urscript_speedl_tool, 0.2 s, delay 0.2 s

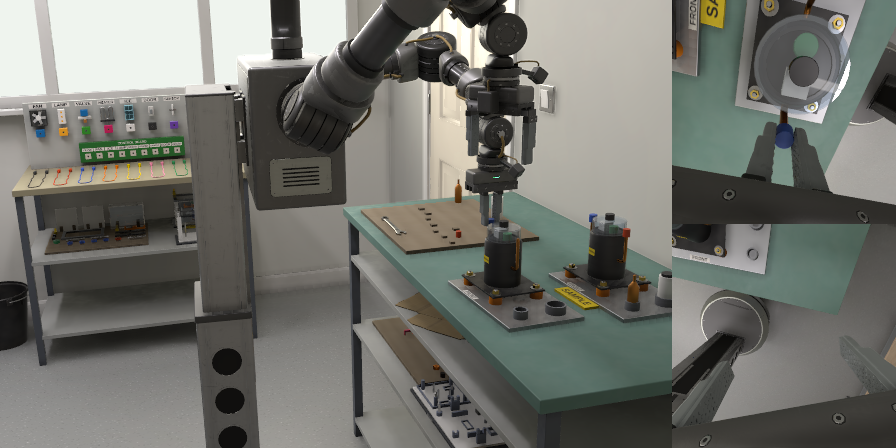R 285 273 1376, 0 100 0, 64 0 -77, 110. L 344 503 1743, 0 100 1, -96 0 -28, 17. Base. Camera 666, -1 28 96, 100 3 0

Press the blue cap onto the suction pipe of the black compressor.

speedl(in_tool([0.000, 0.000, 0.000, 0.00, 0.00, 0.00]), a=5) # right
rq_move(0) # right
speedl(in_tool([-0.001, 0.000, 0.003, 0.00, 0.00, 0.00]), a=5) # left
rq_move(236) # left
set_base([0.000, 0.000, 0.00])
